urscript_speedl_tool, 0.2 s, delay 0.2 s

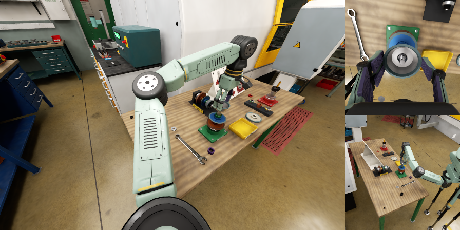R 250 335 470, 1 100 1, 79 -1 61, 73. Base. Head -7 41. Camera 556, 0 66 75, 100 0 0

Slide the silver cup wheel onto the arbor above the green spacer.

speedl(in_tool([0.001, -0.001, 0.069, 0.00, 0.00, 0.00]), a=5)
rq_move(110)
set_base([0.000, 0.000, 0.00])
set_head([0.00, 0.00])
